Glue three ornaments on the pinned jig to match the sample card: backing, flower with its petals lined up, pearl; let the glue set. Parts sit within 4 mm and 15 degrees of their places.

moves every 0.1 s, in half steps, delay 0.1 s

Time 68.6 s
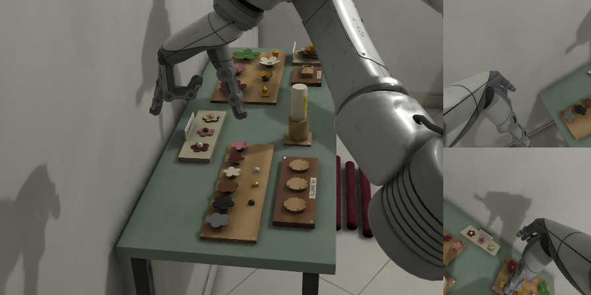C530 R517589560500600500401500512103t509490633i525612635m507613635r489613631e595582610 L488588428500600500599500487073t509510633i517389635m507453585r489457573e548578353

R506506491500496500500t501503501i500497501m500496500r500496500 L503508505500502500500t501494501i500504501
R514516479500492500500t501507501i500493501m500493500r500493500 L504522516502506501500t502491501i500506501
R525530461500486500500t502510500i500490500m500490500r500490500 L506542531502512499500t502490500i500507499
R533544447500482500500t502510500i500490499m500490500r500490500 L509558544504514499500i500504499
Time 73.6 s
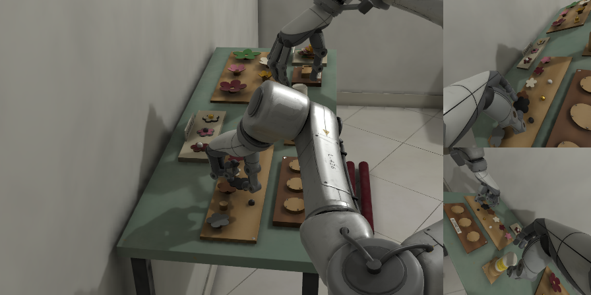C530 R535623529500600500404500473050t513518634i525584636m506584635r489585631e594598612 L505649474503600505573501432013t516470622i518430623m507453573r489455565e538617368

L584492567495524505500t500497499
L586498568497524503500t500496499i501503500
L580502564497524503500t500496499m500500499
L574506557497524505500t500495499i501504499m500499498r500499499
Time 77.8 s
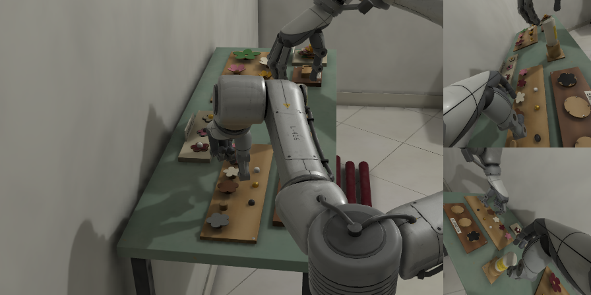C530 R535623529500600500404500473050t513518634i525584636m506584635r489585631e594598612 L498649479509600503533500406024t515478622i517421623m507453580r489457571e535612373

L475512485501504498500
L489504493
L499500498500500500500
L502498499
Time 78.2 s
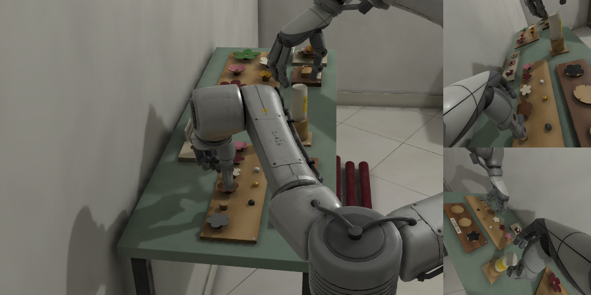C530 R535623529500600500404500473050t513518634i525584636m506584635r489585631e594598612 L495651477510599503531500405024t515478622i517421623m507453580r489457571e535612373

hold
L502504501
L504518501
L504528501e502514501
L504526501502500501500e502514501
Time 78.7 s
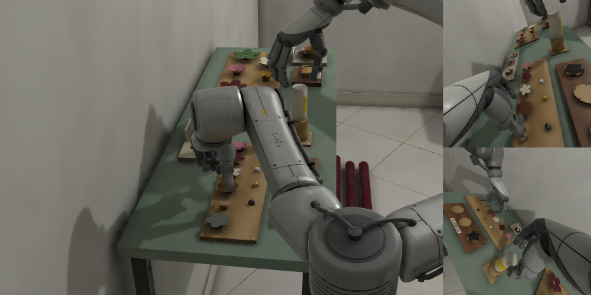C530 R535623529500600500404500473050t513518634i525584636m506584635r489585631e594598612 L495653478510599503531500405024t515478622i517421623m507453580r489457571e535614373

L502518501e502512501
hold
hold
hold
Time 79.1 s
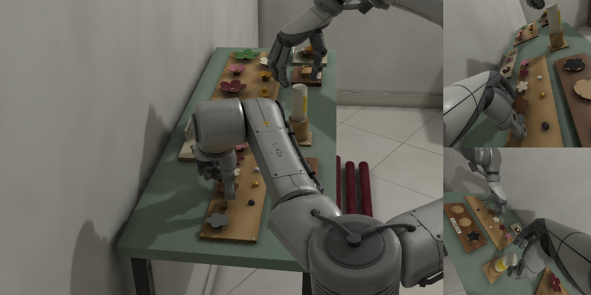C530 R535623529500600500404500473050t513518634i525584636m506584635r489585631e594598612 L495657478510599504531501405024t515478622i517421623m507453580r489457571e535615373

Lt500497500i500503500
Lt501495500i501504500
Li501504500
Lt501496500i501504500
Lt501496500i500504500
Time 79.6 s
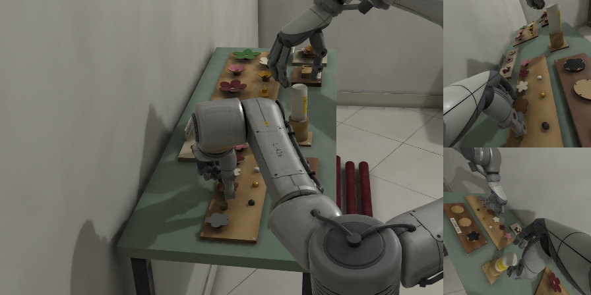C530 R535623529500600500404500473050t513518634i525584636m506584635r489585631e594598612 L495656478510599504531501405017t516473622i518426623m507453580r489457571e535615373

Lt501496500i500504500
Lt500499500i499500500
Lt500497499i500503499m500500499r500500499
L501494498t500497499m500500496r500500497
L501488498t500496499i501505499
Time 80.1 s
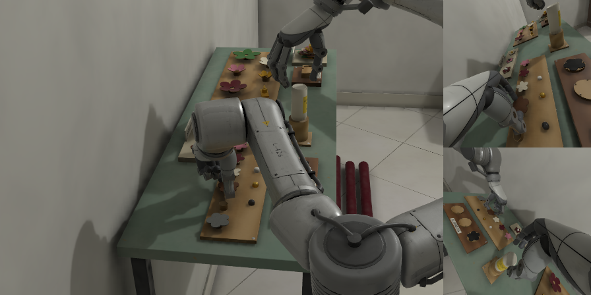C530 R535623529500600500404500473050t513518634i525584636m506584635r489585631e594598612 L495656478510599504531501405014t516470622i518428623m507453578r489457570e535615373

L510478494499498502500m500500497r500500497
L524468488497494505500t500498500i501502500m500500497r500500497
L546464475496490507500t500498500i500502499m500500497
L569470464496488507500t500498500r500499498
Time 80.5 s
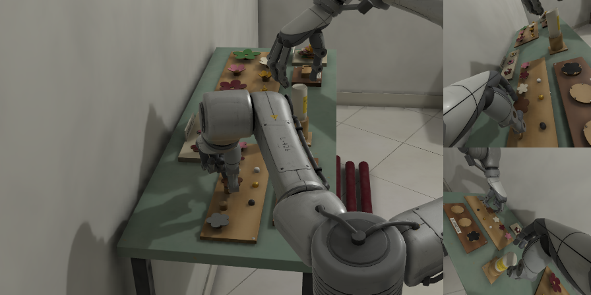C530 R535623529500600500404500473050t513518634i525584636m506584635r489585631e594598612 L499651475507600502535500406013t516470622i518429623m507453574r489456566e537612369

L584482456498490508500t500497499i500503499
L589490453496490507500t500496499
L584500454497490505500t500496499i501504499m500499499r500499499
L577508460497490505500t500495499m500499498r500499498
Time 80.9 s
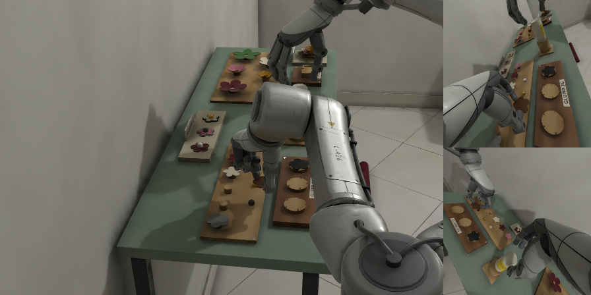C530 R536623529500600500404500473050t513518634i525584636m506584635r489585631e594598612 L518648466500600501543501410013t516470622i518429623m507452572r489455564e543611357

L562514469497490505500t500495499i501505498
L543518478497492503500t500495499m500500498r500500498
L524516488498494501500t500495499
Lt500495499
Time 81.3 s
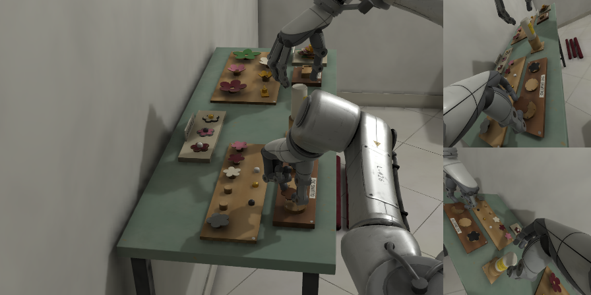C530 R535623529500600500404500473050t513518634i525584636m506584635r489585631e594598612 L525651462498600499548501412013t516470622i518429623m507452570r489455562e547614352

Lt500497499i500504499
Lt500497499i500503499m500500501r500500501
Lt499497499m500500502r500500502
L502504499t500497499m500500503
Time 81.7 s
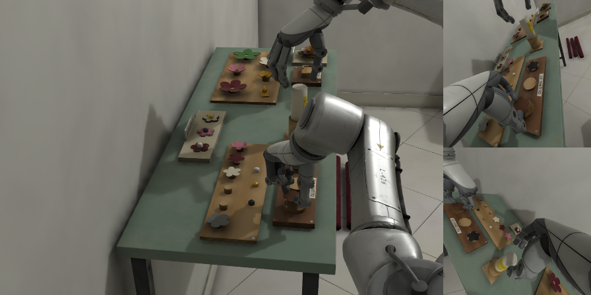C530 R535623529500600500404500473050t513518634i525584636m506584635r489585631e594598612 L525652462498600499548500412013t516470622i518429623m507452572r489455564e547614352

L502512501499500502500t500497499r500500502
L502514501
L502512501
L502508499
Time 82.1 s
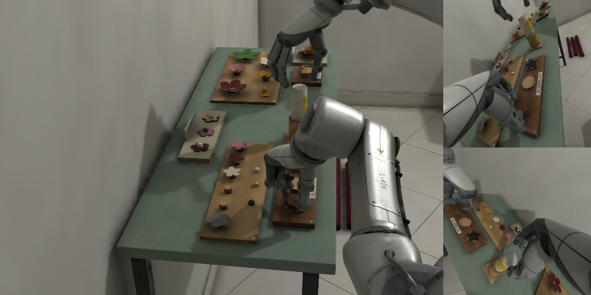C530 R535623529500600500404500473050t513518634i525584636m506584635r489585631e594598612 L525654462497600499548500412013t516470622i518429623m507452573r489455565e547616353

Lt499497500
hold
hold
hold
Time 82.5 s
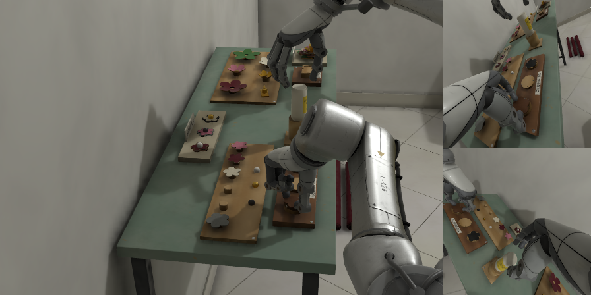C530 R535623529500600500404500473050t513518634i525584636m506584635r489585631e594598612 L526655462497600499548500412013t516470622i518429623m507452573r489455565e547617352

Lt499498499i500502499
Lt500499500i500501500
Lt500501500i500499500
hold
Lt500502500i500498500
hold
